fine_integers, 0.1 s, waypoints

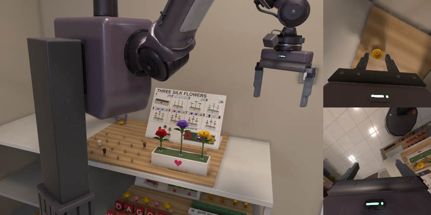R 290 -438 459, 0 0 -100, 0 100 0, 110. L 540 611 52, 12 12 -99, 69 -72 0, 49. Base. Camera -395 -692 622, 68 68 -29, 71 -70 3
29000,-43791,45883,19,-31402,-3,11000,53956,61069,5227,-28468,-11509,-2456,4916,0,0,0

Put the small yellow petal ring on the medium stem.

29033,-43789,45879,18,-31408,-12,11000,54326,61278,3574,-28472,-11352,-2384,4316,23,-34,10
